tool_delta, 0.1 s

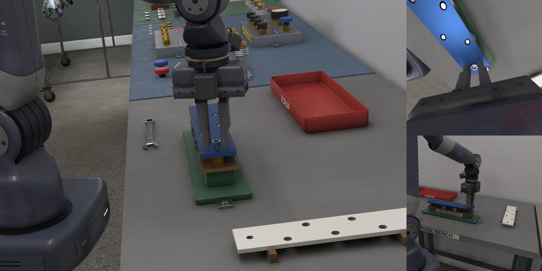R -13 363 1005, 0 100 0, 98 0 -20, 19. Base. Camera 454, -3 34 94, 100 9 0

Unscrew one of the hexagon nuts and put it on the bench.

R500500500500501554500
